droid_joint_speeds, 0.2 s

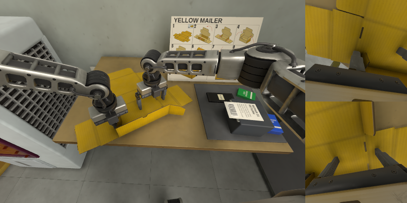R joints 79 16 -96 79 -99 78 -140, 479 -43 15, 1 0 -100, 39 -92 0, 109. L joints 98 30 -121 112 -94 62 -76, 372 110 21, 0 0 -100, 39 -92 0, 0. Torso joints 463. Base. Head -6 50. Camera 114 -8 452, 64 -7 -76, -11 -99 0

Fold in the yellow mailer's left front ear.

[0.00, 0.00, 0.00, 0.00, 0.00, 0.00, 0.00, 0.00, -0.08, -0.33, 0.12, -0.17, 0.05, 0.05, 0.17, 1.00, 0.000, 0.000, 0.000, 0.00, 0.00, 0.00]
